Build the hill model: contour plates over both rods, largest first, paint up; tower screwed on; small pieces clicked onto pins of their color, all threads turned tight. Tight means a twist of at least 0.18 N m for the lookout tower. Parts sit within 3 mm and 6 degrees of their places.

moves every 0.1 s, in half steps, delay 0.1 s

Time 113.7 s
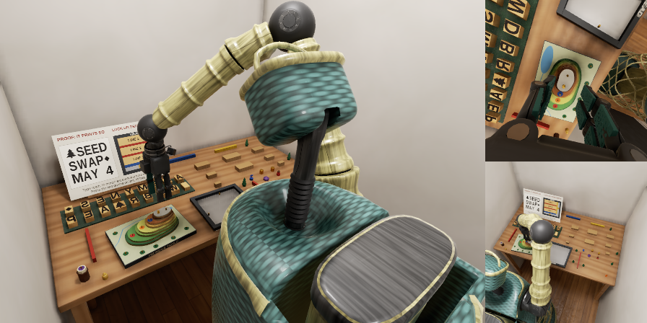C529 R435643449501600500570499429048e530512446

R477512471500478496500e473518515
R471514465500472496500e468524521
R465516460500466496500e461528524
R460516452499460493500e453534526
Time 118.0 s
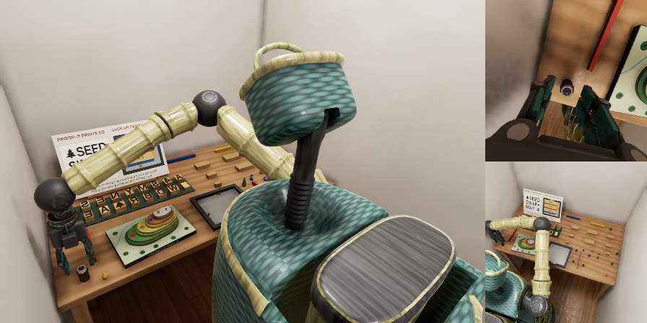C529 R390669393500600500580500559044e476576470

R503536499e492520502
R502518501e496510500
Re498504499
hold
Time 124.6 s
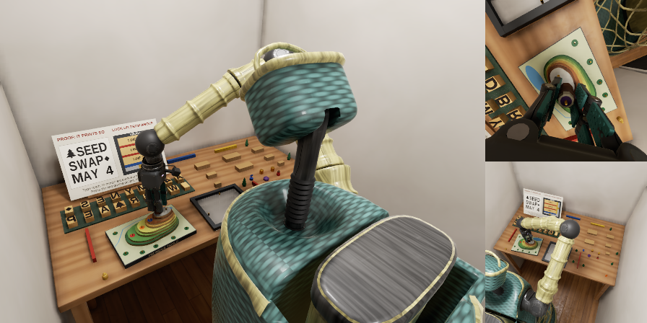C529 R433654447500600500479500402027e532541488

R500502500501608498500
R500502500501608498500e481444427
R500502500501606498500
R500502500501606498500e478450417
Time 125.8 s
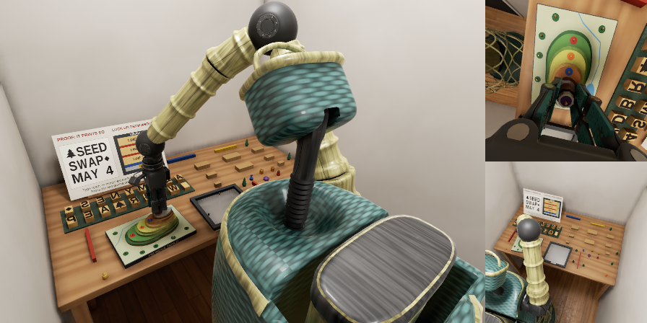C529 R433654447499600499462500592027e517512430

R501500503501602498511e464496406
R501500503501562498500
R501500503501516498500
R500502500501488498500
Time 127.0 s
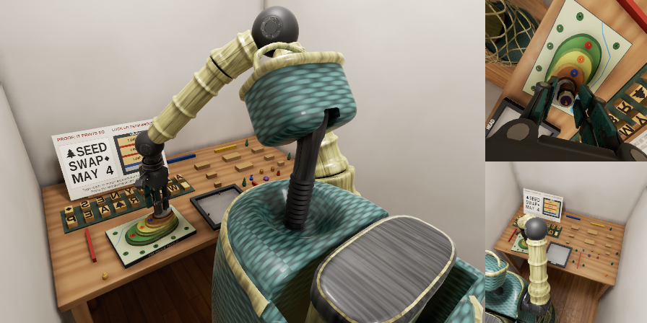C529 R433654447500600501408500540039e522516449

R500500500499392502500e527540595
R499500497500392500500
R501502498500392500500e522550588
R501502498500392500500
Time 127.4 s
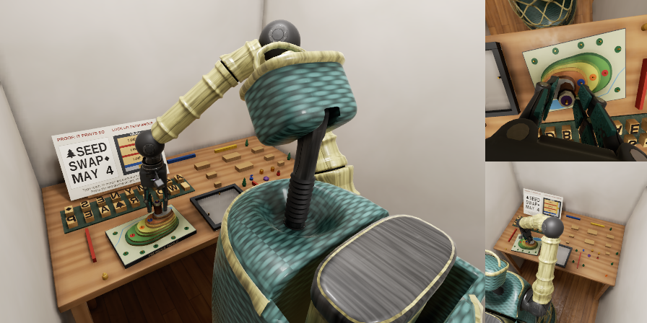C529 R433654447500600501408500460039e528525468

R500500500498392499500e518558582
R500500500500392500500
R500502500500392500500e512560569
R501500498500392500500
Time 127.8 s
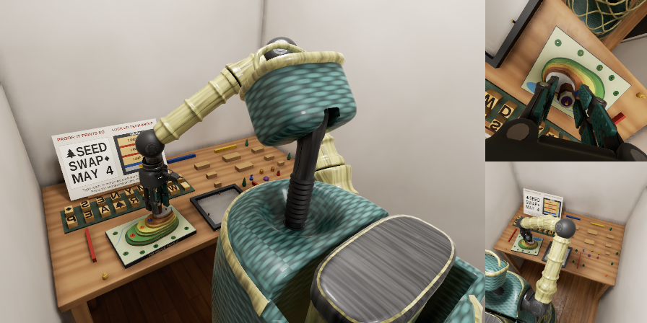C529 R433654448500600500467500406039e531538484

R500500500500392500500e509560558
R499500497500392500500
R498502499500392500500e505558549
R498500499500392500500
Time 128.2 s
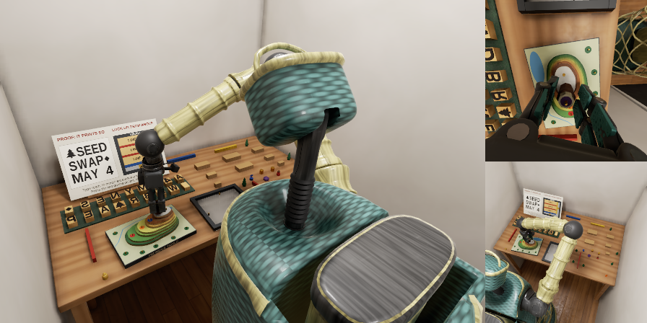C529 R433654447500600500546500411039e533550496

R500500500500390500500e502556540
R501500498500390500500
R500502500500392500500e502552533
R500500500500392500500
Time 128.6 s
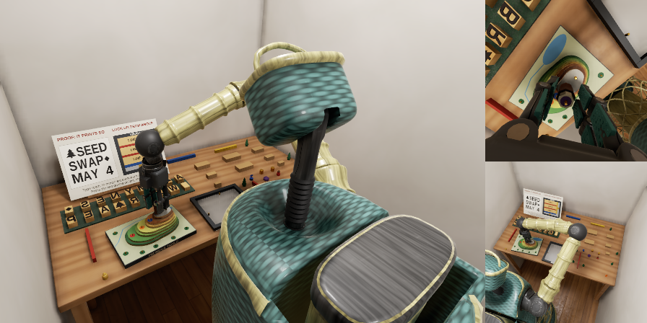C529 R433654448500600500596500474039e534561504

R500502500500392500500e499548527
R500500500500394500500e500548525
R501500498500396500500
R499500497500396500500e499540518
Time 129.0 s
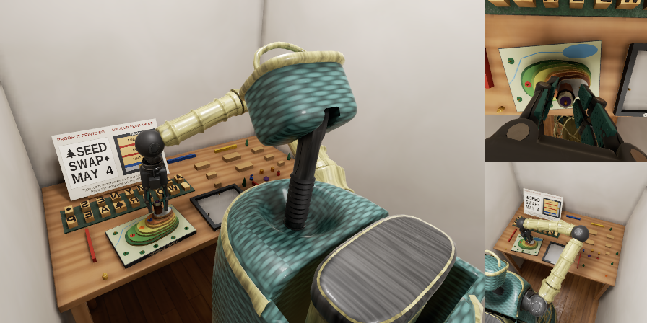C529 R433654448500600500586500551039e534571509

R499500497500396500500
R500502500500398500500e497540517
R500500500500396500500e497542517
R500500500500396500500
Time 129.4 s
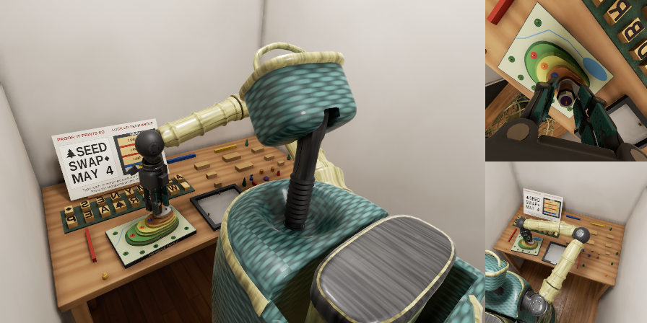C529 R433654447500600500534500594039e533577511

R498500499500396500500e498534512
R498500499500424500476
hold
R500500500500498500500
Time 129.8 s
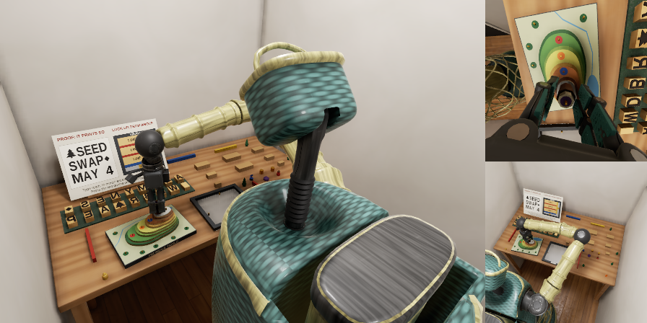C529 R433654448500600500472500596039e533584514

hold
hold
hold
R500500500
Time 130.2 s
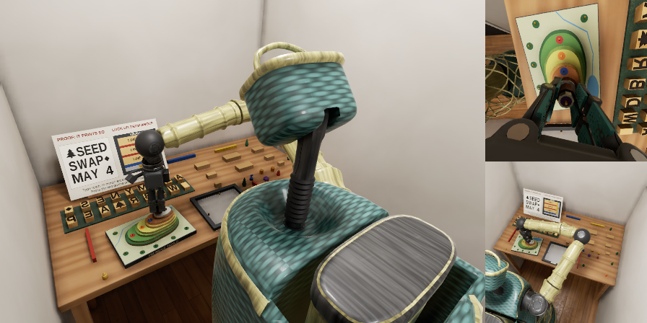C529 R433654448500600500473500596028e533584514

hold
hold
R500500500500542500500e502490497
R500500500500586500500e502476492
R500500500500602500500
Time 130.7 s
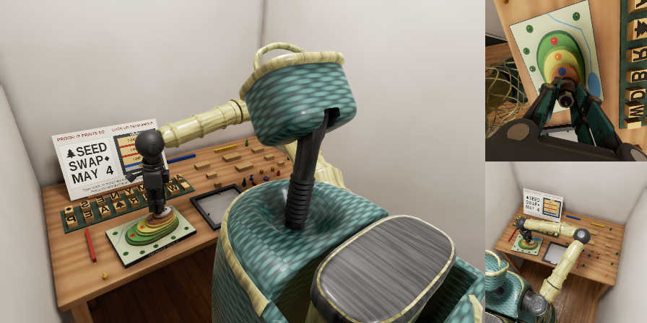C529 R433654448500600500504500600027e533582513

R500500500500604500500e502464488
R500500500500604500500
R500500500500604500500e502464485
R500500500500602500500
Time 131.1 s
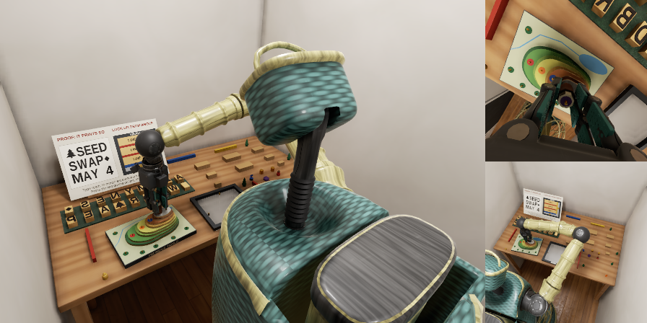C529 R433655448500600500574500568027e534573510

R500500500500602500500e501462482
R500500500501602498500
R500500500500604500500e499458477
R500500500500604500500
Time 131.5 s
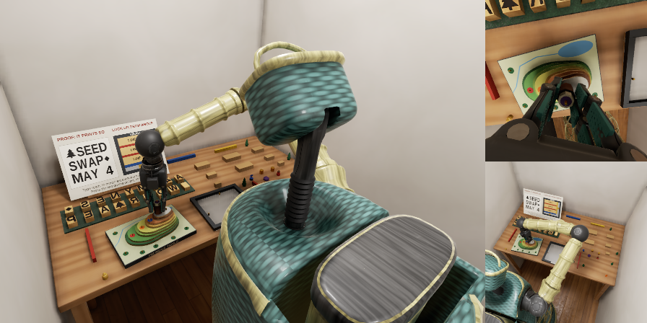C529 R433655448499600500600501497027e534565506

R500500500501602498500e497456473
R500500500501602498500
R500500500501604498500e495452468
R500500500501604498500
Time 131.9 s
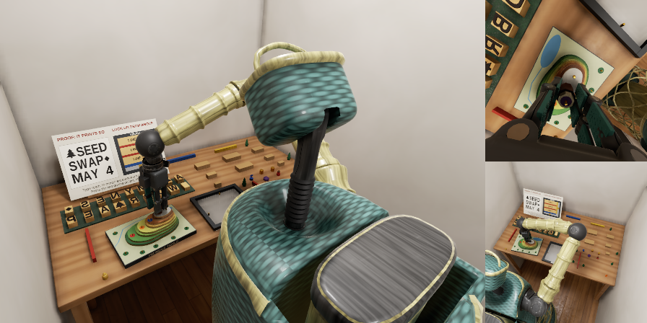C529 R433655448500600500569500428027e533555499

R500500500500602500500e495450460
R500500500501602498500
R500500500501602498500e492450454
R500500500501604498500
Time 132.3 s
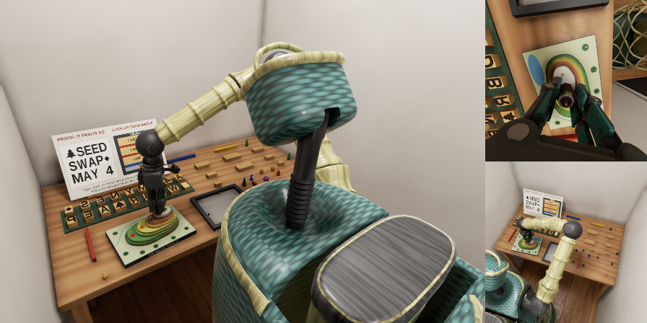C529 R433655448500600500509500400027e533546492

R500500500500604500500e489448446
R500500500500602500500
R500500500501602498500e485448437
R500500500501602498500
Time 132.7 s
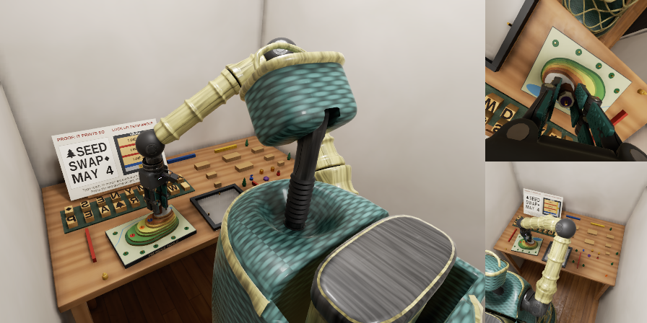C529 R433655447499600500437500423027e531535481

R500500500501604498500e482448426
R500500500501604498500
R500500500501602498500e476452416
R500500500501602498500
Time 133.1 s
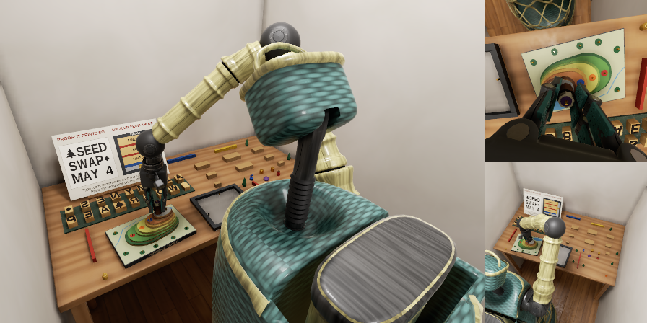C529 R433655447499600499400499500027e526522461

R500500500501602498500e472462411
R500500500502602497500
R502500501502602497500e470472407
R502500501501604498500
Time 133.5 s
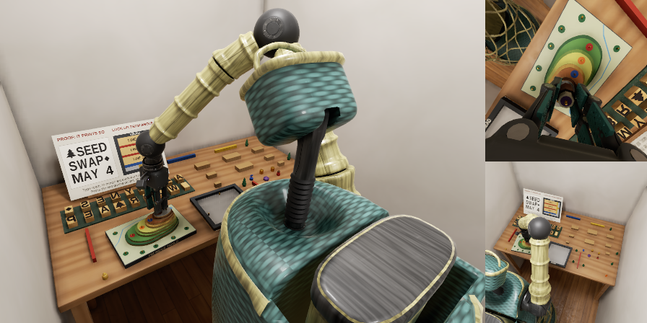C529 R433655447499600500428500570027e520514442

R502500501501604498500e469482409
R502500501501602498500
R501500503501594498511
R501498503501554498500
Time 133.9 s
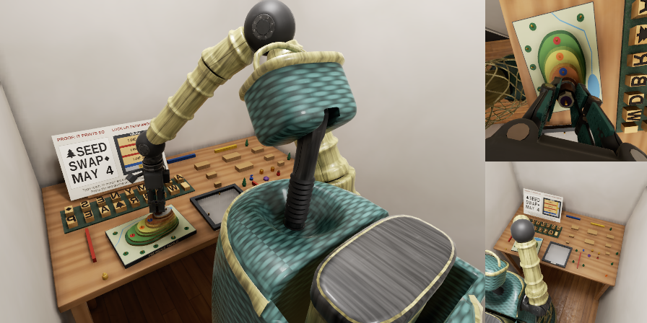C529 R433655447499600500496500600031e514511423

R500498500501512498500
R500500500501486498500e505500512
R500502500501470498500
R498500499500438500500
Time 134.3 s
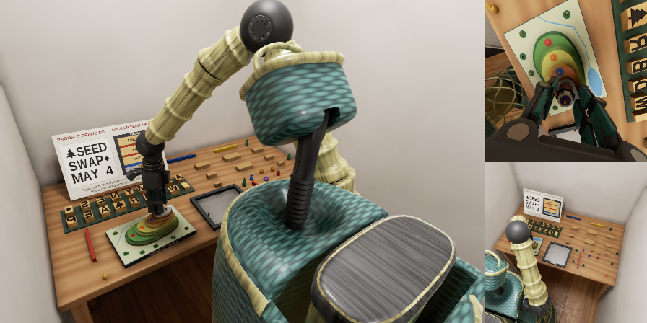C529 R433655448500600500492500600039e514511424

R501500498500408500500e529508583
R503500499500394500500
R500500500500390500500
R498500499500390500500e532530598
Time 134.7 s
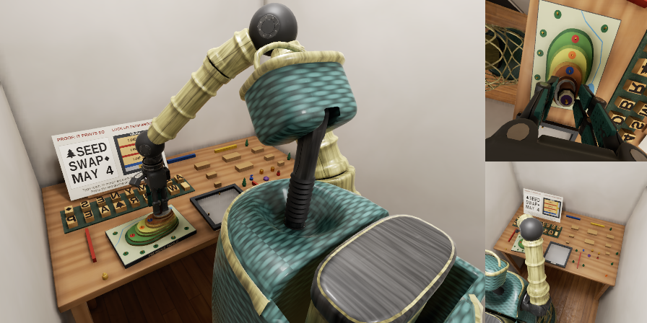C529 R433655448500600501426500567039e520514442

R498500499500392500500
R502502501497394501500e528540596
R500500500498392499500e525544594
R498500499500392500500e522548591
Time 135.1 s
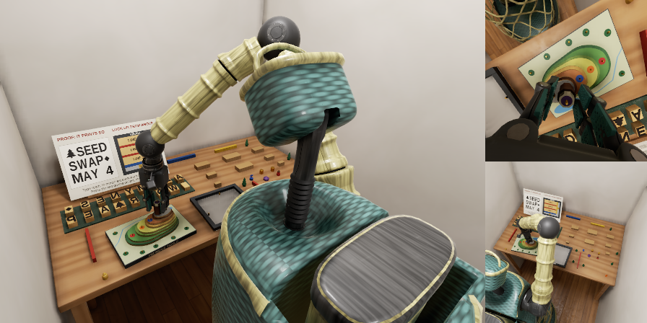C529 R433655448500600500400500491039e526523463

R498500499500392500500
R501500498500392500500e518554579
R501500498500392500500
R500502500500392500500e514558570
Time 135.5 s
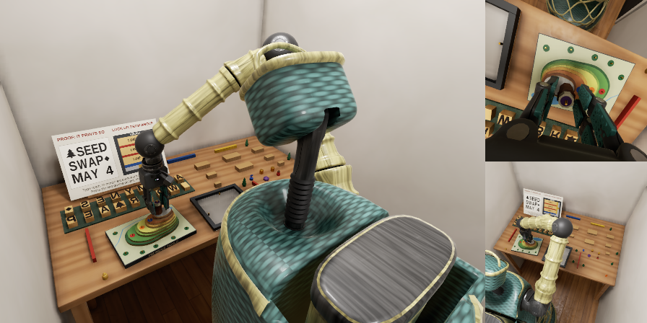C529 R433655447500600500431500428039e529531476

R500502500500392500500
R500500500500392500500e510560559
R501500498500392500500
R500500500500392500500e506558550
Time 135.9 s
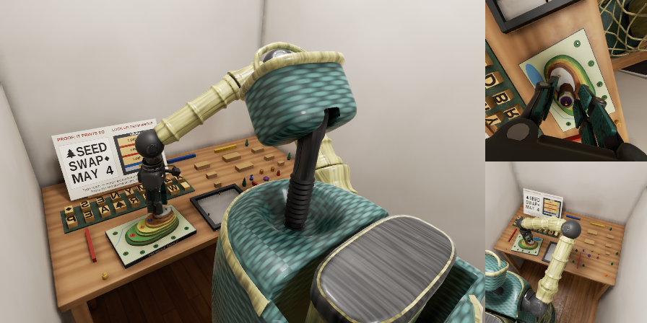C529 R433655448500600501515501401039e533546493

R498500499500390500500
R498502499500392500500e502556540
R501502498500392500500
R500500500500392500500e502552533
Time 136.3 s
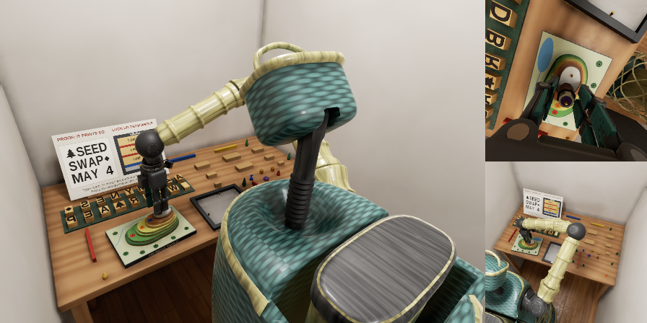C529 R433655448500600500583500444039e533558502

R500500500500392500500
R501502498500392500500e499548527
R499500497500392500500
R500500500500392500500e499546522
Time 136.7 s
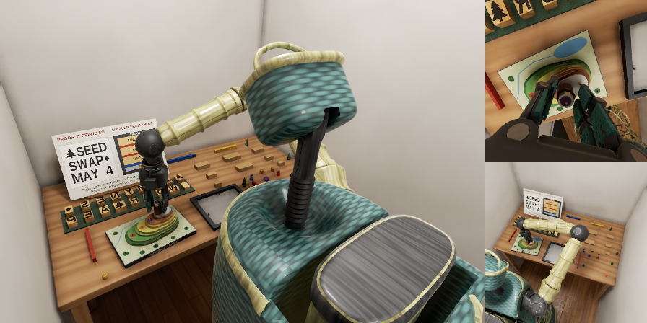C529 R433655447500600500598500522039e534568507

R500500500500396500500
R500502500500398500500e497542517
R498500499500396500500
R498500499500396500500e497538514
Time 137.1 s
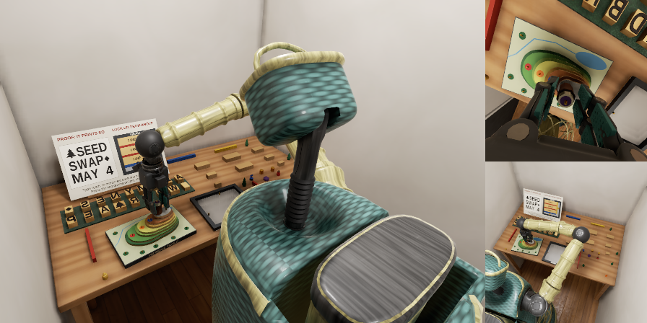C529 R433655448500600500553500585039e533577511

R500500500500396500500e498540515
R500500500500396500500e497540514
R500500500500398500476
R499500497500428500500e498524508
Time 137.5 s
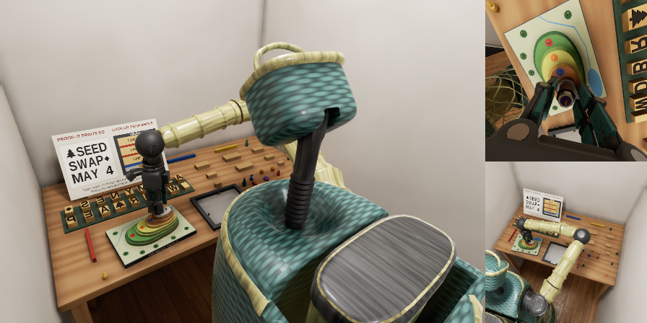C529 R433655448500600500479500598034e533585514

hold
R500500500500498500500
hold
hold
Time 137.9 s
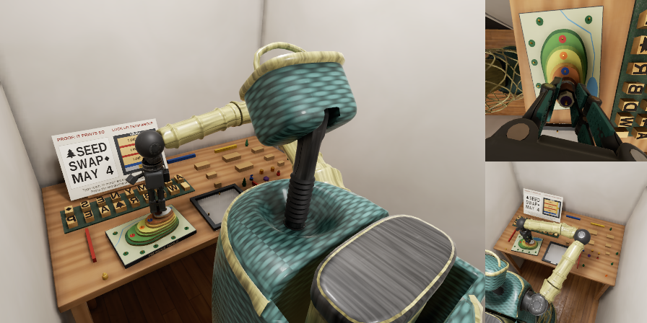C529 R433655448500600500467500594028e533586515

R500500500500544500500
R500502500500588500500e503470490
R500502500500604500500e501470489
R500502500500604500500
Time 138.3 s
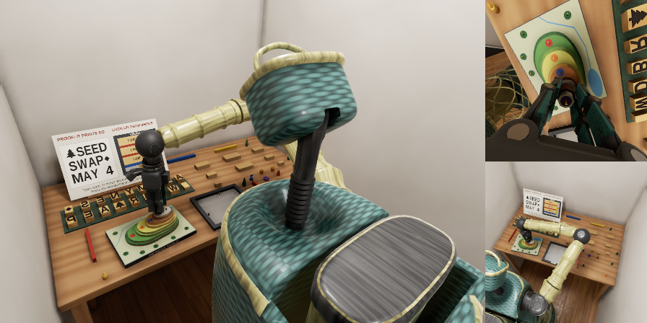C529 R433655448500600500518500598027e533581513

R500502500500602500500e501466487
R500502500500602500500
R500502500500604500500e500464484
R500502500500606500500
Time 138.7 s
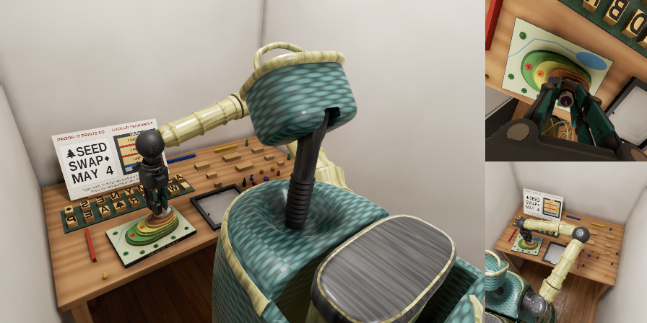C529 R433655448500600500582500558027e533573510

R500502500500608500500e500460479
R500502500501608498500
R500502500500606500500e498456476
R500502500500608500500e498458476
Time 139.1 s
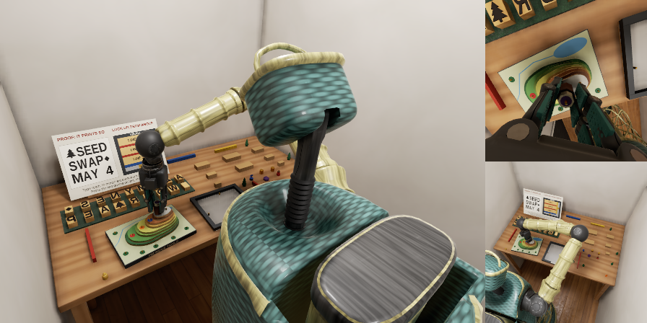C529 R433655448499600500598501481027e534564505

R500502500501608498500
R500502500501608498500e495452468
R500502500501608498500
R500500500498608499500e496450463
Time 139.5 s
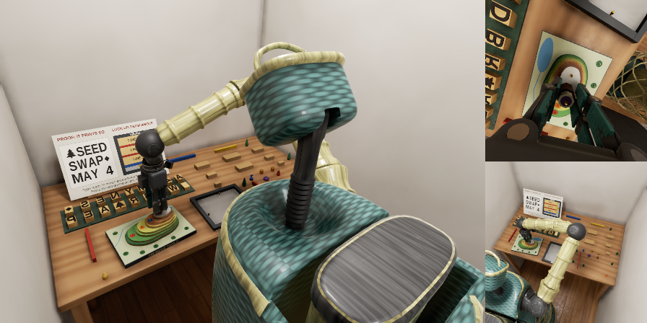C529 R433655448500600500553500415027e533553498

R500500500500606500500e495450460
R500500500501608498500
R500500500501608498500e491444447
R500500500501608498500
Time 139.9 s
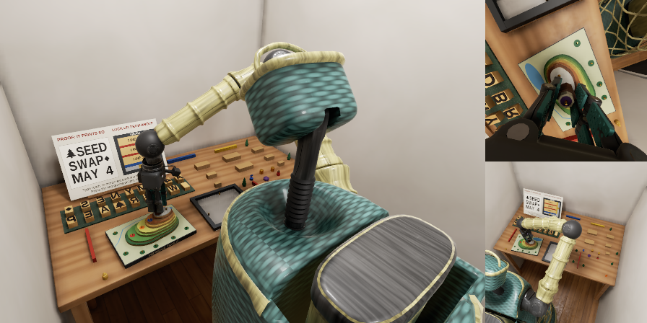C529 R433655448500600500475500403027e532542488

R500500500500608500500e487444438
R500500500501608498500
R500500500501608498500e483444428
R500500500501608498500
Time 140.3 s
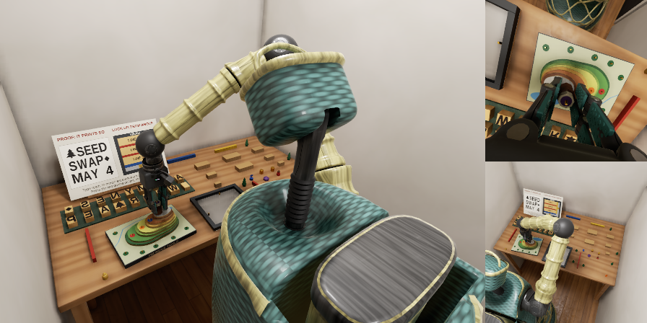C529 R433655448499600500412499452027e529530474

R500500500501608498500e477448418
R500500500501606498500
R500500500501606498500e471456408
R500500500502608497500e471462405
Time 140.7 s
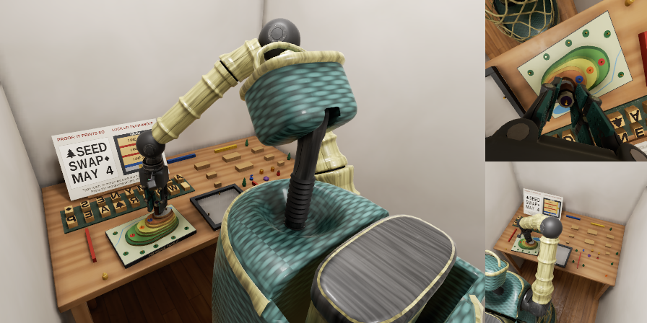C529 R433655447499600499405499530027e525519457

R500500500502608497500
R500500500502608497500e468470402
R500500500501608498500
R500500500501604498511
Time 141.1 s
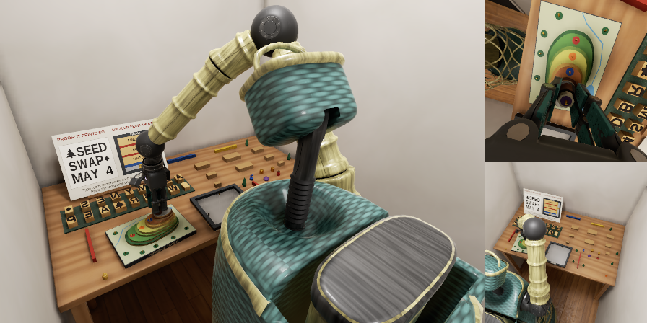C529 R433655447499600500457500590027e518513436

R500500500501570498500e476490433
R500500500503524499500
R501500503500492500500
R502498501500476500500
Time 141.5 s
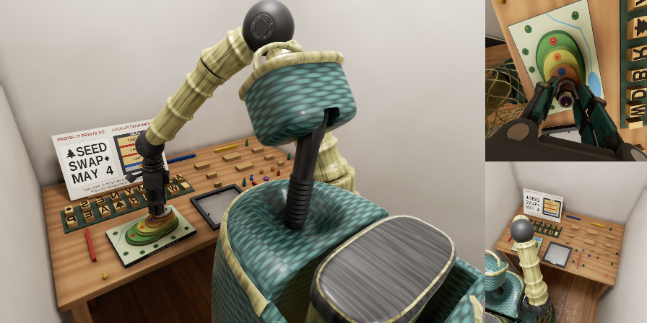C529 R433655448500600500483500599039e516512429

R498500499500450500500e514506545
R499502497500418500500
R500502500500398500500e529522590
R502500501500394500500
